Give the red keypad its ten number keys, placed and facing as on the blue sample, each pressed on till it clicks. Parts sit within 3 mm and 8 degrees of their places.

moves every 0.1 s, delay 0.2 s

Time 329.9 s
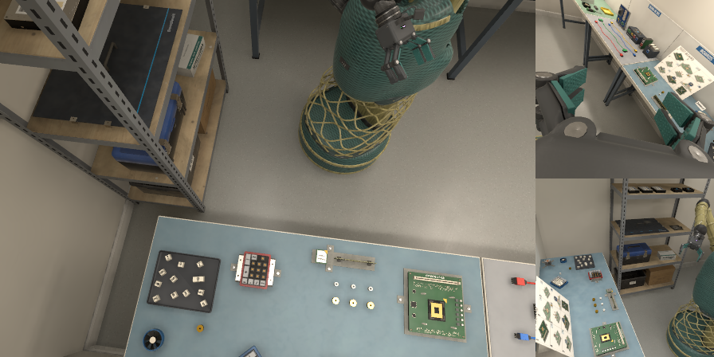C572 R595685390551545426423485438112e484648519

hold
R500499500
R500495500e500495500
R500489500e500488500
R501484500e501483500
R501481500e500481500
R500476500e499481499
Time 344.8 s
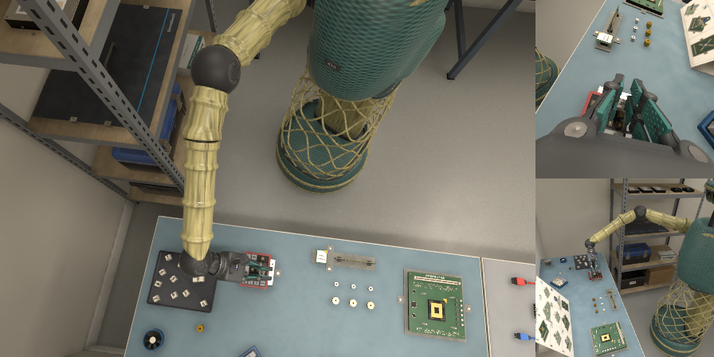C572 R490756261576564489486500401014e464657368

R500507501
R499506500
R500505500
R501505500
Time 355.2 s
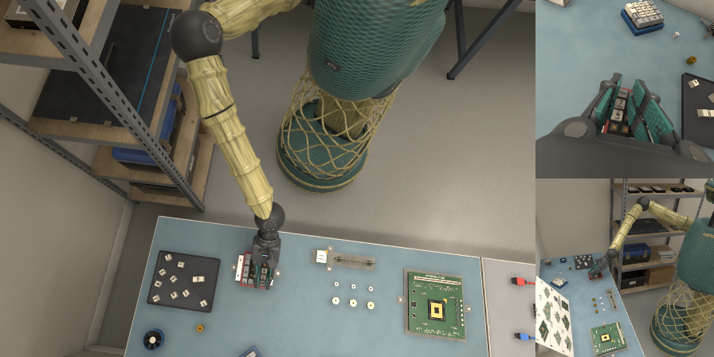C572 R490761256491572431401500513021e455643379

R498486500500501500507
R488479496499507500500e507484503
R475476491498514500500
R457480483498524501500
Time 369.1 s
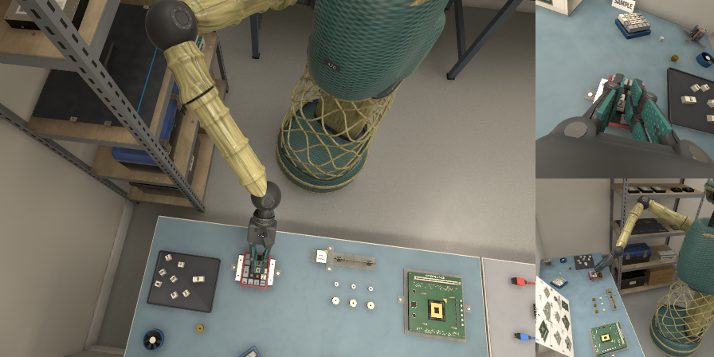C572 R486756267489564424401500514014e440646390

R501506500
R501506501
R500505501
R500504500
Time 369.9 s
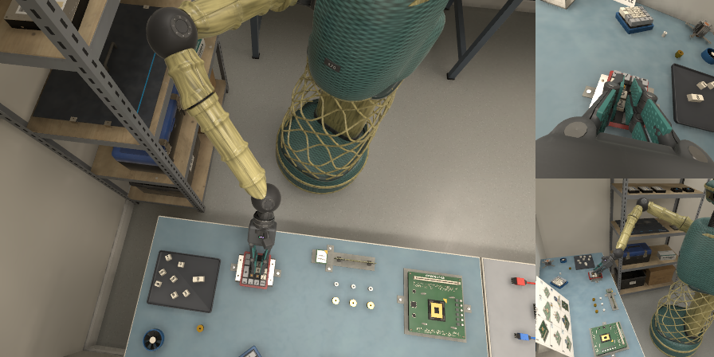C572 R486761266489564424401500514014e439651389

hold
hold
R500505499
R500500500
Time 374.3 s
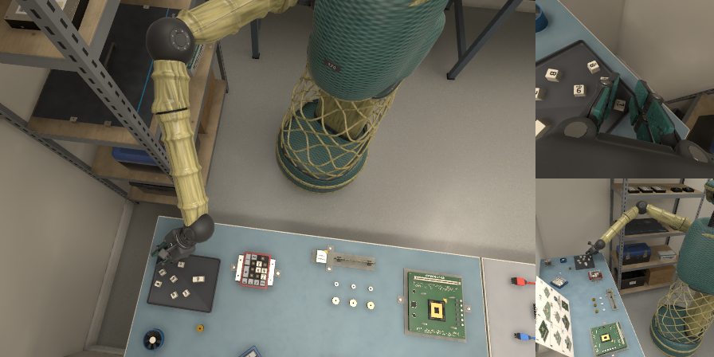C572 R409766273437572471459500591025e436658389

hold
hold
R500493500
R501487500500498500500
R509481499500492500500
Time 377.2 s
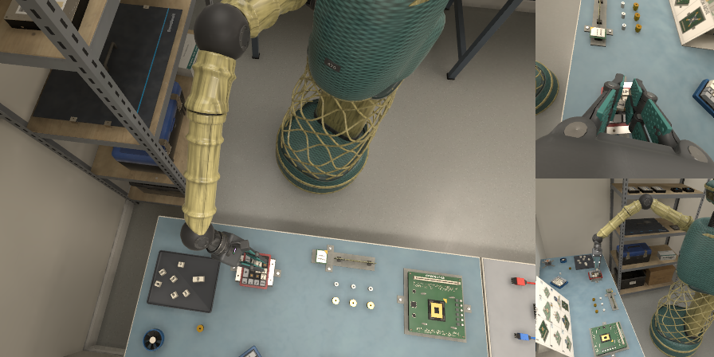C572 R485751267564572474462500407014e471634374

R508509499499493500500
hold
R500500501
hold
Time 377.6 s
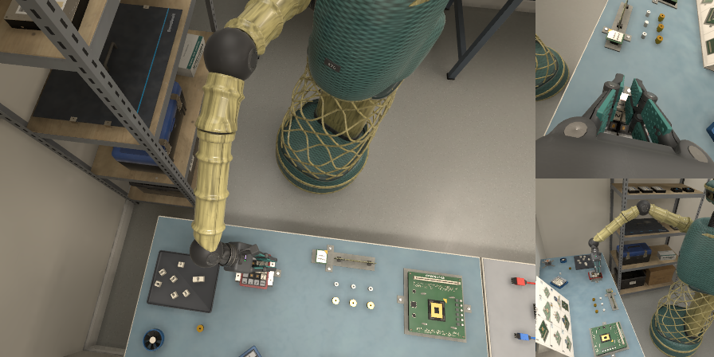C572 R493756267569572491487500401014e474644368

hold
hold
R501503500
R501505500
R500507499
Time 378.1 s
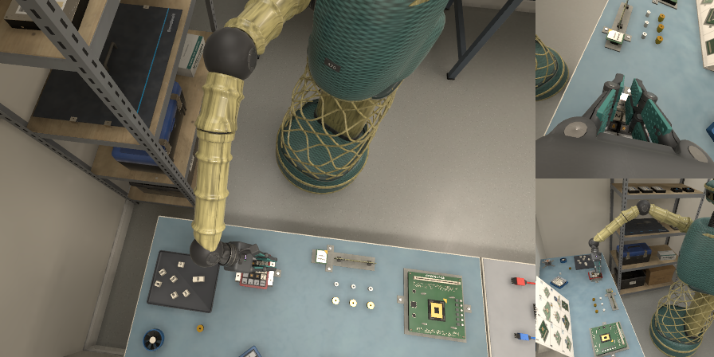C572 R493756267569572490487499401014e474644368

R500507499
R500506500
R500505500
R500504500
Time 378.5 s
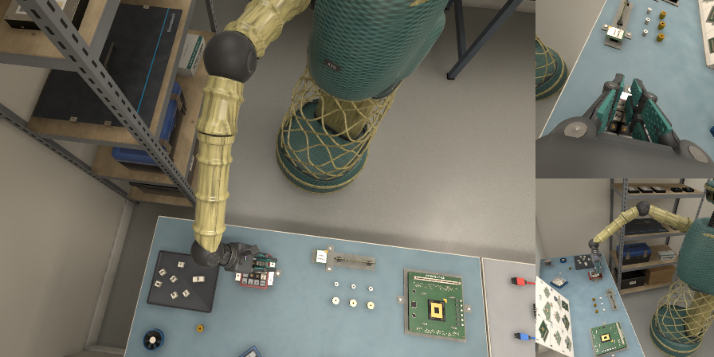C572 R493759267569572491487500401014e474646367

R500504500
hold
R500502500501500500510
R500502500501500500507
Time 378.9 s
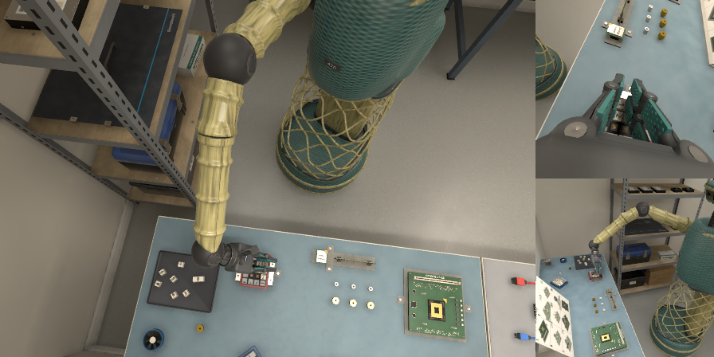C572 R493760267569572490487499401014e474647367

hold
hold
hold
hold
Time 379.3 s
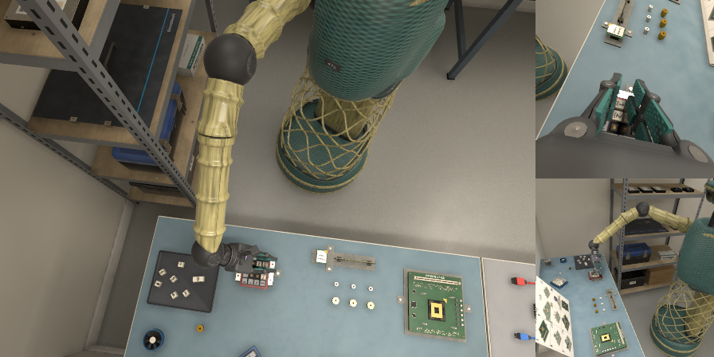C572 R493760267569572491487500401021e474648367

R500499500
R501496500
R501496500
hold
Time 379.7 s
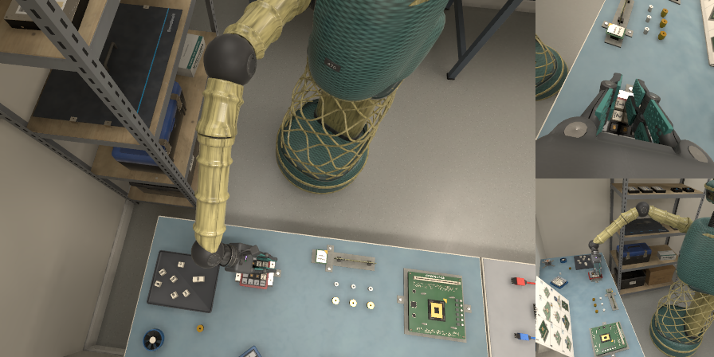C572 R493760267569572491487500401021e474647367

hold
R500500500500500500479
hold
hold
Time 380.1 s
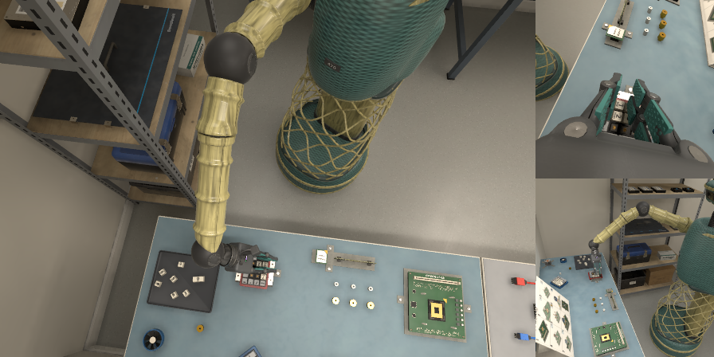C572 R493759267569572491487500401021e474647367

hold
R500501500
R500503500
R500505500
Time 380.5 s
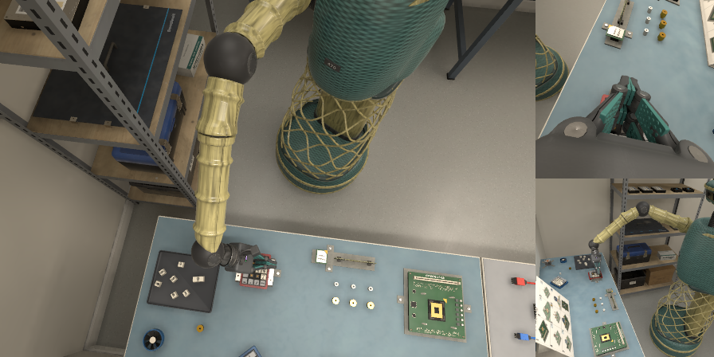C572 R493759267569572491487500401000e474647367

R501507500
R501509500
R501512500
R502513500
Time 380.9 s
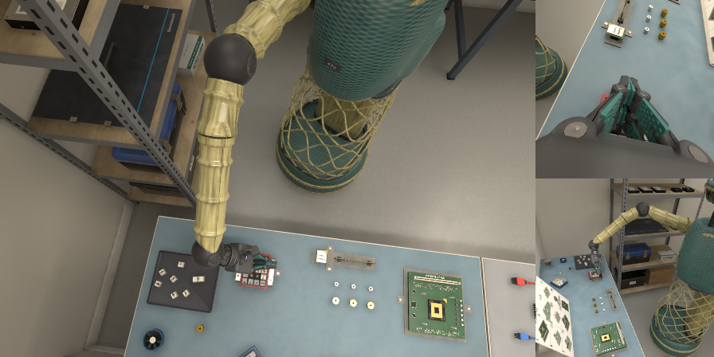C572 R493760267569572491487500401000e474648367

R502513500
hold
hold
R501502500
R499491500500500500522e504490502
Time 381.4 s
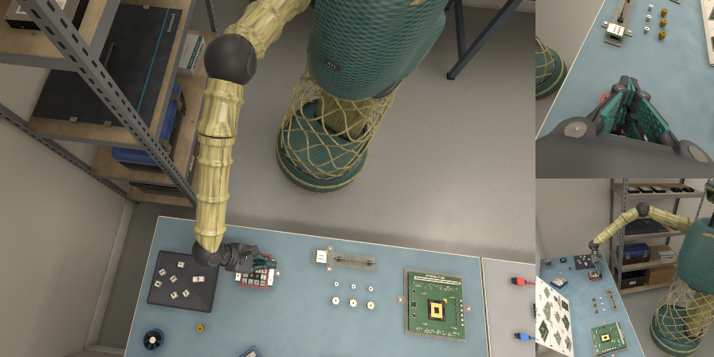C572 R493761267569572490487499401000e474648366

R490481500500503500500
R477475499500506500500
R460480499500511500500
R446487498500515500500
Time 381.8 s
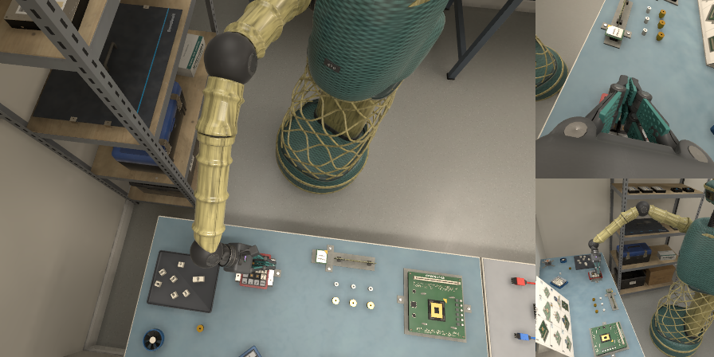C572 R492757266568572489485500401010e474645367

R439491497500517500500
R440494498500517500500
R441498497500517500500
R439500497500517500500
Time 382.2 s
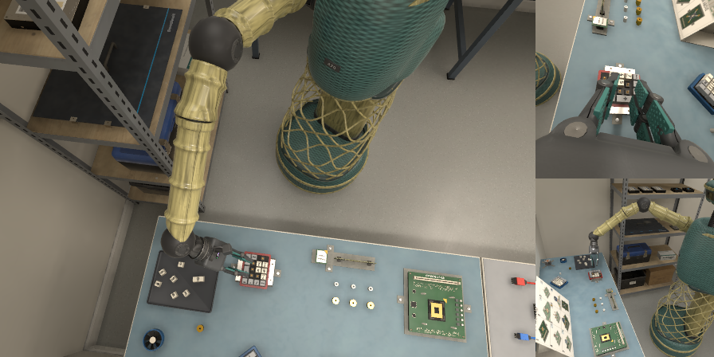C572 R470750265565572476466500406028e465641373

R439503497500517500500
R439504498500517501500
R441507498500517501500
R442509497500517501500
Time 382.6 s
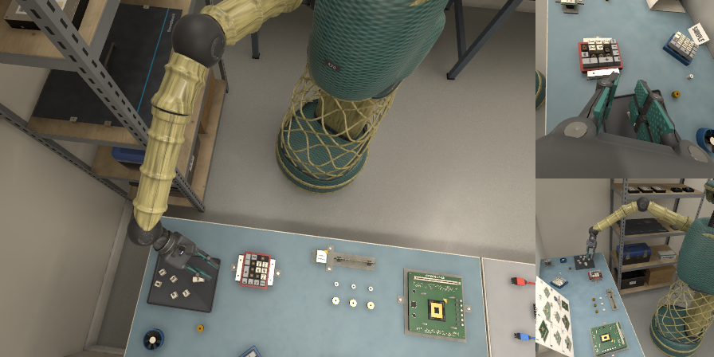C572 R448750264559572463446500416028e455645378

R445514497499516500500
R452516497499514500500
R467518499500510501500
R483515499500505501500
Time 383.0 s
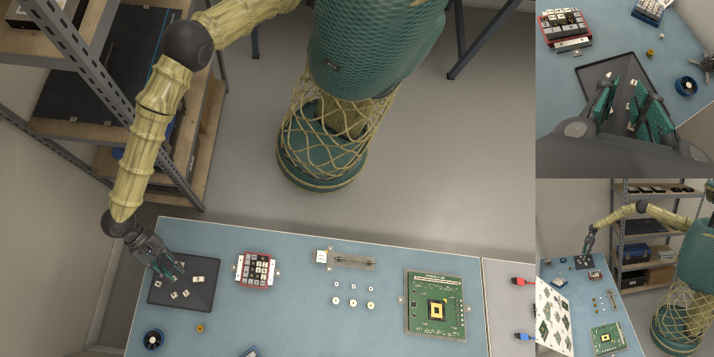C572 R419754262546572448425500434028e447653381

R495509499
hold
R500500500500501500500
hold
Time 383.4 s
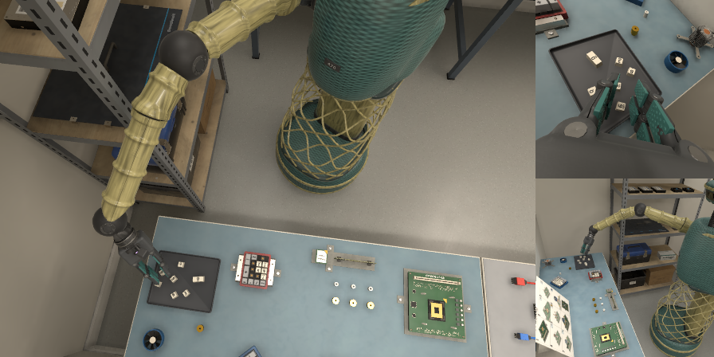C572 R409760262541572444420500441028e444660381

hold
hold
R499507498
R497513497
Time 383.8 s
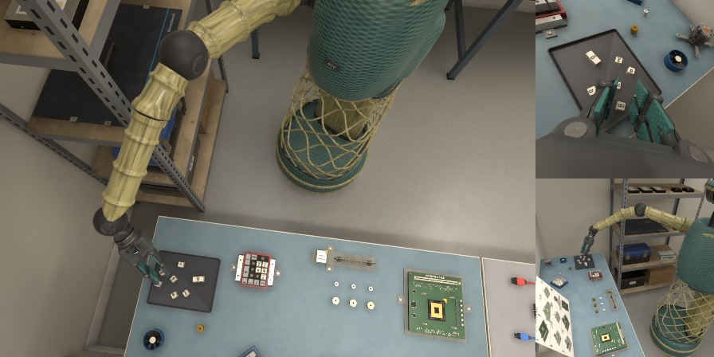C572 R409760262541572444419500441028e444660381

R497515498
R499511499
R501506500
hold
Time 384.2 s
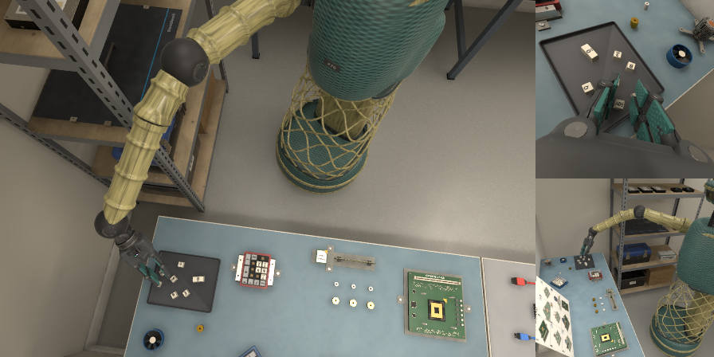C572 R408765261541572444419500441028e444665380

R500500500
R500500500500500500472
hold
hold
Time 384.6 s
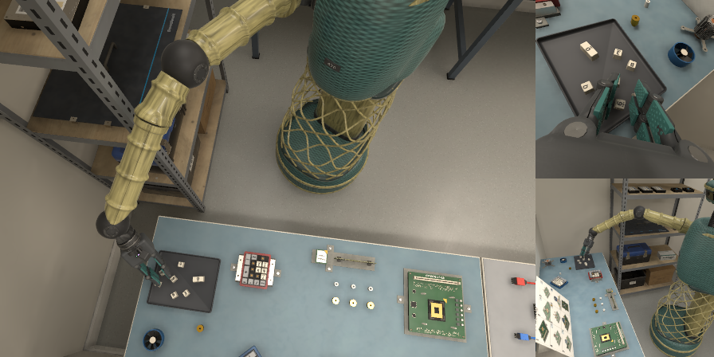C572 R408766261541572444419500441028e444666380

hold
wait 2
R500493500
R501486500500501500500
R508480500500508501500e508466502
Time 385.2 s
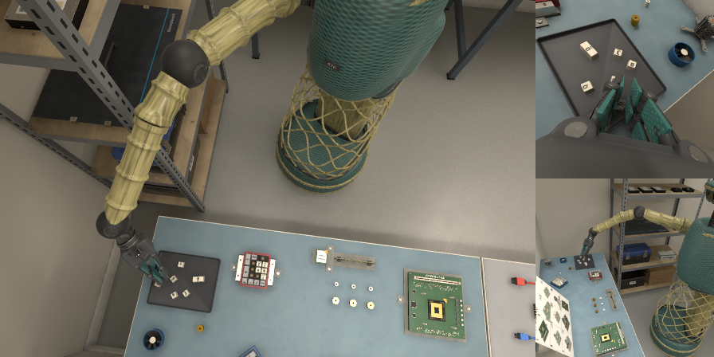C572 R408766261541572444419500441014e444666380

R517477500500516501500e513449504
R528478499500525500500e521438507
R535481500500532500500
R538487501500535500500
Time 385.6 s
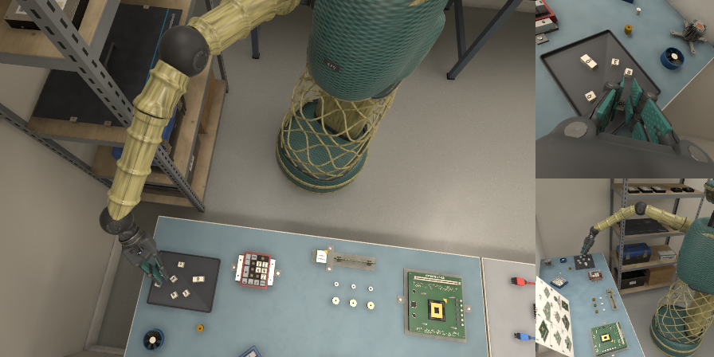C572 R411759261533572439412500452014e446653382

R537490501500535500500
R531494502501531500500
R526496502501526500500
R524496501501524500500e479509513
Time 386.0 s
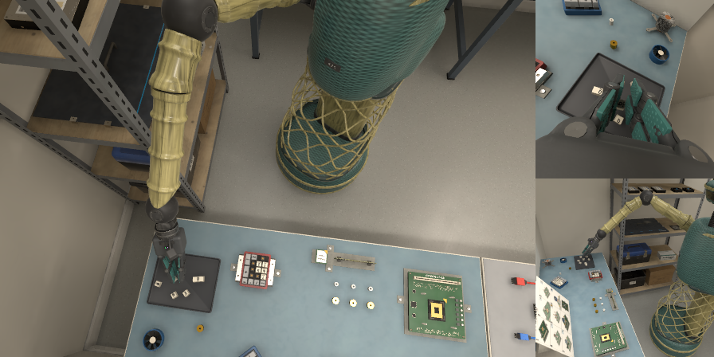C572 R427752260501571430400500499014e453631386

R528495500500528500500e502504496
R535494499500532501500e524498480
R539495499500535501500e539497470
R538497500500536501500
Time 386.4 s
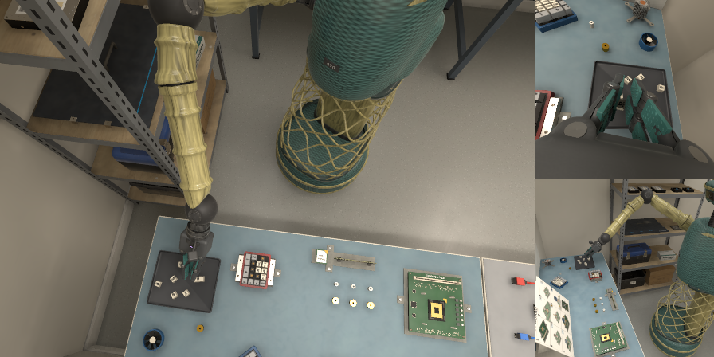C572 R438751262474572436408501538014e448632390

R537500501500537501500
R538501501500537501500
R539502501501537501500
R540503500500537500500e539531467
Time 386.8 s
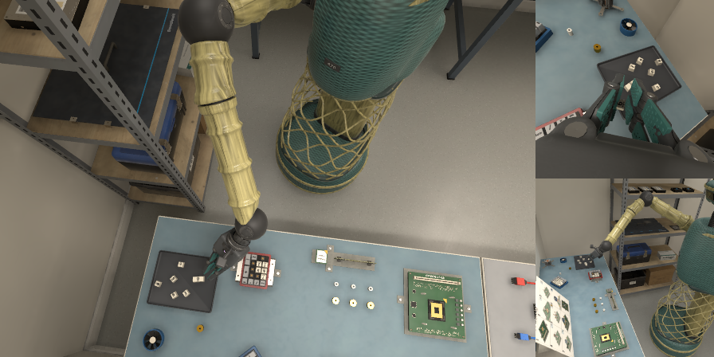C572 R453749262448572454434501575014e465632378

R538507500500535500500e523544472
R533511500500531500500e514551475
R523514501500523501500e509546481
R515515500500515501500e508535487
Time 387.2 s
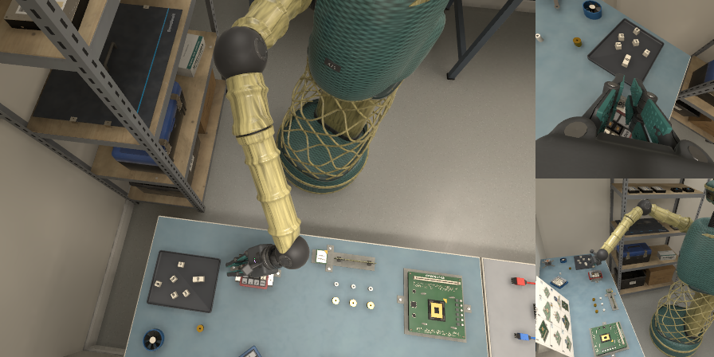C572 R470750263432572487483501598014e480645365

R507510500500507500500
R502504500500502500500
R499501500
hold
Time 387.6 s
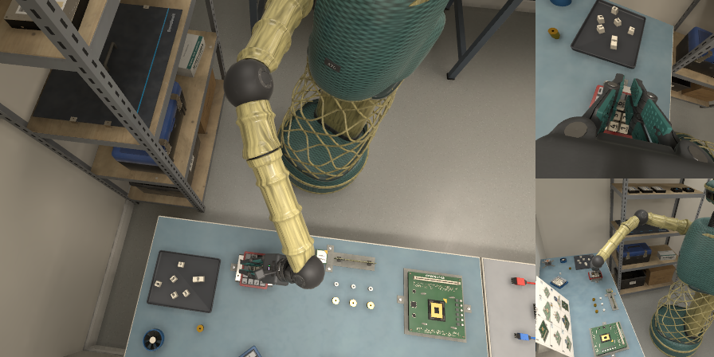C572 R479756264432572509513500599014e484659359

hold
hold
R500502500
R500505500
R500507500
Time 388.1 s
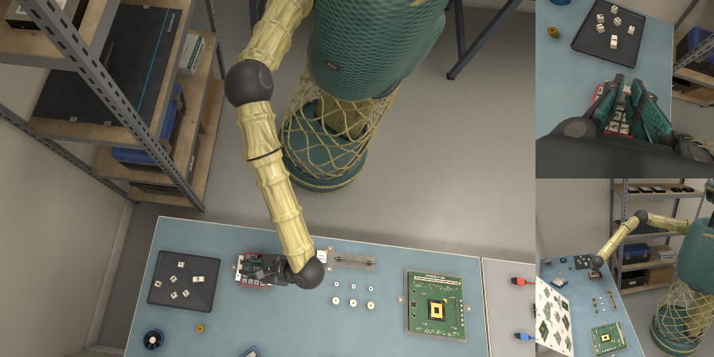C572 R479756264432572509513500599014e484659359

R500507500
R500506500
R500505500
R500504500
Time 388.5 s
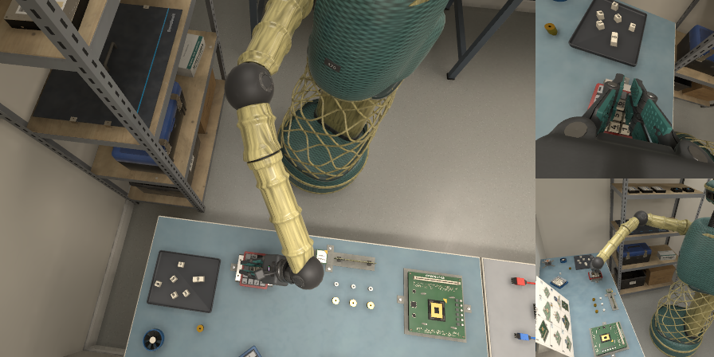C572 R479758264432572509513500599014e484661359

R500504500
R500505500
R499508500
R499509500
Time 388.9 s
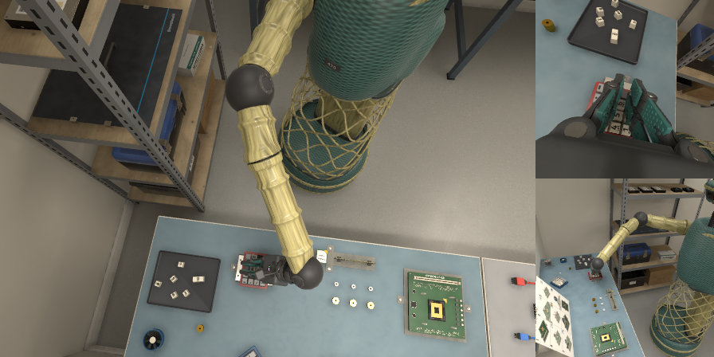C572 R479760264432572509513500599014e484663358

R499512500e495511500
Re494512500
hold
hold
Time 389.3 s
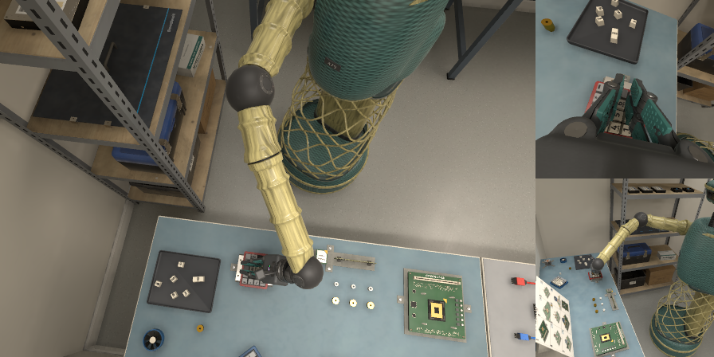C572 R479761264431572509513501599014e483664358

hold
R499505499
R500500499
R500499499
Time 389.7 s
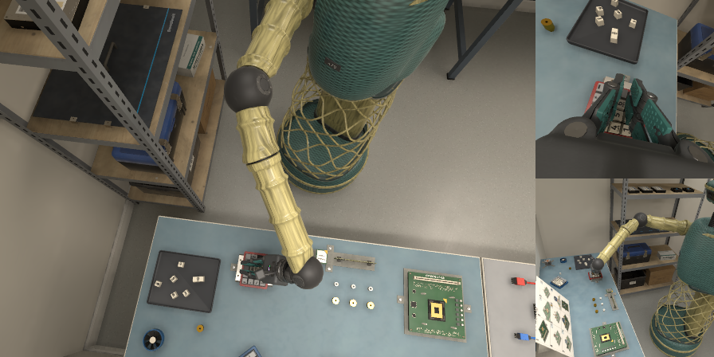C572 R479761264431572509513501599014e483665358

R500499499499500500510
R500499499499500500507
hold
hold
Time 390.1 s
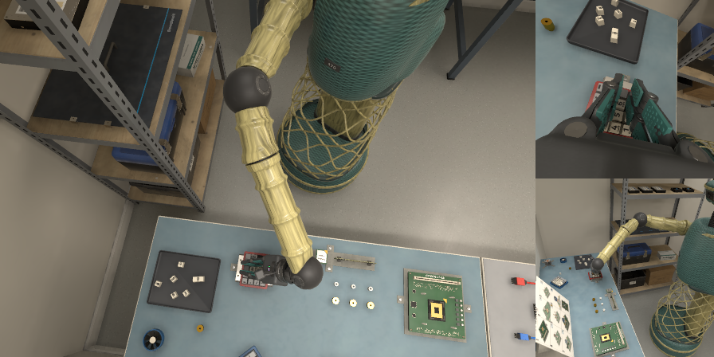C572 R479761264432572509513500599022e482664359

R500498501
R500493501
R499486499500499500507
R491481496500496501500
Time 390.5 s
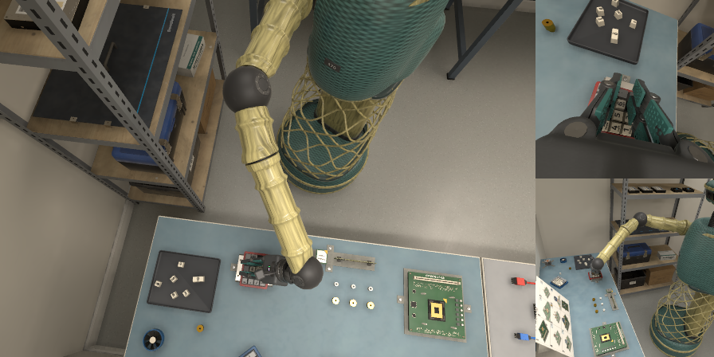C572 R479760264432572509513501599021e482664359

R480479493500492501500
R464482488500484502500
R451487483500478503500
R445494480500476503500
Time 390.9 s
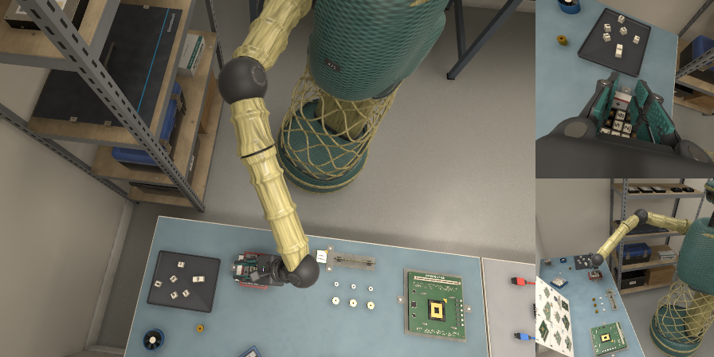C572 R473752261430571502504501600028e480659361

R444499479500475503500
R445504480499474503500
R446508481498475503500
R449514483498477503500
